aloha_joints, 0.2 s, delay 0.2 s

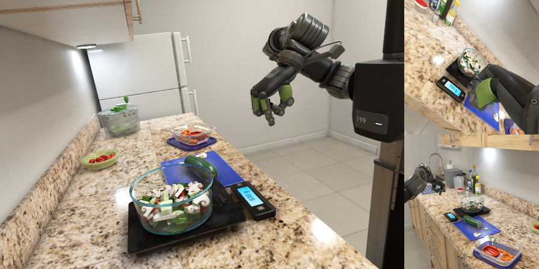R joints 130 31 80 108 -90 -81 78, 457 43 200, 0 0 -100, 100 0 0, 0, tips 23 47 76, 21 53 110, 6 50 71, -12 47 64, -27 43 58. Torso joints 762. Camera 739 549 364, -21 -93 -30, -96 25 -12
[2.271, 0.533, 1.399, 1.889, -1.567, -1.418, 1.354, 0.00, 0.023, 0.047, 0.076, 0.021, 0.053, 0.110, 0.006, 0.050, 0.071, -0.012, 0.047, 0.064, -0.027, 0.043, 0.058, 0.762]

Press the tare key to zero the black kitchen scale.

[2.133, 0.661, 1.244, 1.919, -1.769, -1.240, 1.305, 0.00, 0.024, 0.047, 0.076, 0.021, 0.053, 0.110, 0.006, 0.050, 0.071, -0.012, 0.046, 0.065, -0.027, 0.043, 0.058, 0.763]
